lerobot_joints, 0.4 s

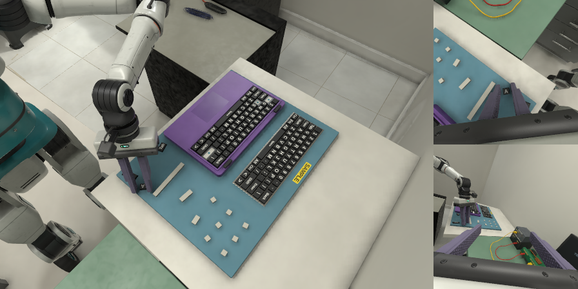R joints 6 29 28 129 -85 80 -49, 432 -206 1117, 54 82 -19, 83 -48 29, 128. L joints 64 61 -78 126 -112 70 18, 412 177 879, 23 -25 -94, -73 -68 0, 27. Torso joints 380. Base. Camera 747 79 1559, -33 39 -86, 79 62 -2
{"right_j1.pos": 5.8, "right_j2.pos": 28.5, "right_j3.pos": 27.7, "right_j4.pos": 128.6, "right_j5.pos": -84.6, "right_j6.pos": 80.3, "right_j7.pos": -49.5, "right_grip.pos": 100, "left_j1.pos": 64.2, "left_j2.pos": 60.6, "left_j3.pos": -77.8, "left_j4.pos": 125.9, "left_j5.pos": -112.3, "left_j6.pos": 70.0, "left_j7.pos": 18.3, "left_grip.pos": 21, "t1.pos": 380.2, "forward.pos": 0.0, "left.pos": 0.0, "turn_left.pos": 0.0}

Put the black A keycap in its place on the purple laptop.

{"right_j1.pos": 5.8, "right_j2.pos": 28.5, "right_j3.pos": 27.7, "right_j4.pos": 128.5, "right_j5.pos": -84.6, "right_j6.pos": 80.3, "right_j7.pos": -49.5, "right_grip.pos": 100, "left_j1.pos": 64.2, "left_j2.pos": 60.6, "left_j3.pos": -77.8, "left_j4.pos": 125.9, "left_j5.pos": -112.3, "left_j6.pos": 70.0, "left_j7.pos": 18.3, "left_grip.pos": 11, "t1.pos": 380.2, "forward.pos": 0.1, "left.pos": 0.0, "turn_left.pos": 0.0}
